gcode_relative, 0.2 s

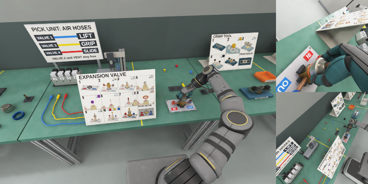R 482 -191 71, 0 -1 -100, -3 100 -1, 30, tips 13 17 105, 18 60 105, 3 59 106. Base. Camera 19 149 656, 69 -7 -72, -11 -99 0

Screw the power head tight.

G91 G1 X1.0 Y0.2 Z-0.1 A0.2 B-0.4 C-23.6 S14.7
M100 (thumb) 0.0 1.0 -0.8
M100 (index) -0.7 -2.1 -0.2
